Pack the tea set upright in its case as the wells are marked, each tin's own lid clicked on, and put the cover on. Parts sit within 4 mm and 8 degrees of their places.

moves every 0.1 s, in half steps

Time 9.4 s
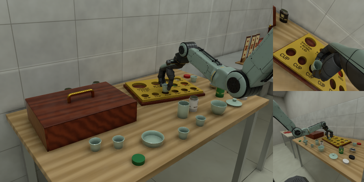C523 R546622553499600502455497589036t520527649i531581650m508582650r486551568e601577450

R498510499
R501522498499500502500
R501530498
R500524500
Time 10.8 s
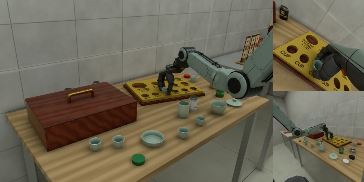C523 R546628553498600502456497590039t520525649i531583650m508584650r486551568e602577449

R501500498t500493500i500508500m500508500r500499503
R500482497t500488500i500511500m500510500r500498507
R501460493t500487500i500510500m500509500r501497508
R503450467t500495500r501498507
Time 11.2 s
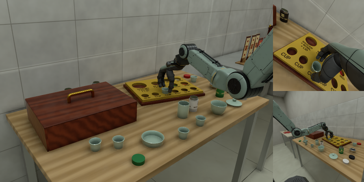C523 R547622551498600502456497590062t520513649i531594650m508595650r486549575e602577449

R505456435500504500500t500501500r500499505
R507468411500510500500r500500503
R507478398498516499500t500503500r500500502
R508486394498520499500
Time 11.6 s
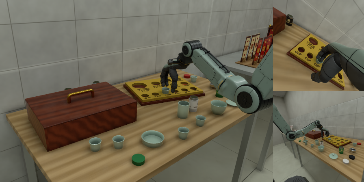C523 R548615532498600503464496593061t520516649i531596650m508596650r487548579e606583435

R509490392498522499500
R509494392498522499500
R509496392498522499500
R509496392497522500500
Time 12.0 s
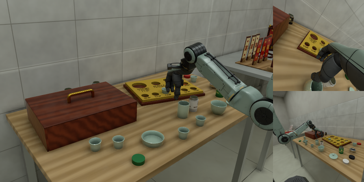C523 R550614508499600504481496598060t520517649i531596650m508596650r487548580e612588418

R509496392496522499500
R509498392497522498500
R509500392498522499500
R509502392498522499500
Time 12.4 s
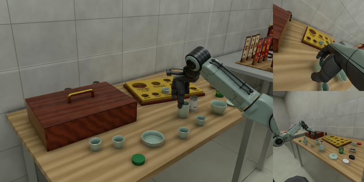C523 R552613485499600504497496600060t520517649i531596650m508596650r487548580e621589406

R509506392498522499500
R509516395497522500500
R508526399496518499500
R506538415496512499500
